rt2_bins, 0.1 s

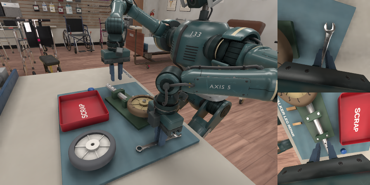R 449 -31 121, 0 0 -100, 100 5 0, 23. L 417 280 26, 0 0 -100, 0 100 0, 12. Base. Camera 649 541 382, -42 -76 -48, -89 46 5

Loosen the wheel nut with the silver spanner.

0 125 145 130 128 128 113 202 128 128 128 128 128 128 255 128 128 128
